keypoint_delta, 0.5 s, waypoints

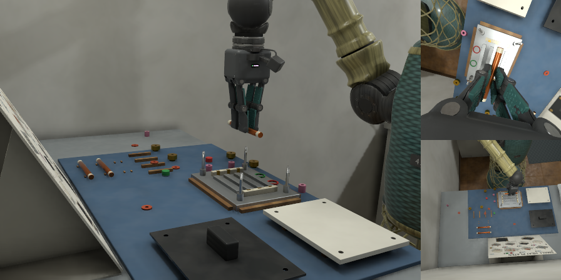R 77 186 904, 1 100 1, -88 1 -47, 11. Base. Camera 342, 1 24 97, 100 -3 0

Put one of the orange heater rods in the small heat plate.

R500540501496500496504500500 B500500500
